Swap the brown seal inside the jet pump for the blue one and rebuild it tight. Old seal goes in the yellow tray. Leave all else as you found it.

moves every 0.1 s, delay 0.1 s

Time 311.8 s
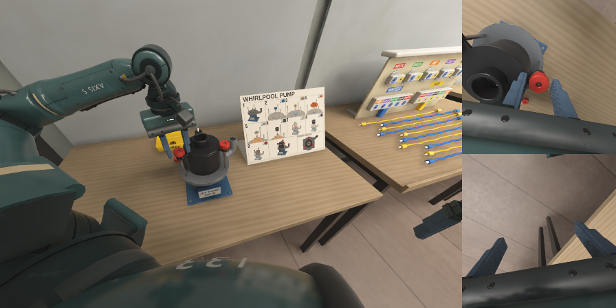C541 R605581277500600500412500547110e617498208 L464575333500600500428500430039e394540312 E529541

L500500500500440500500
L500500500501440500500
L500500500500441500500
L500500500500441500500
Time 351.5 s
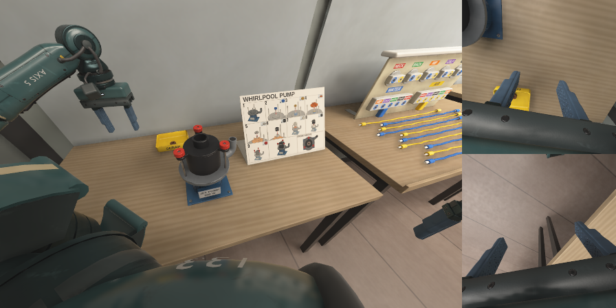C541 R605581277500600500412500547110e617498208 L417568352500600500402500480060e382543294 E529541

done
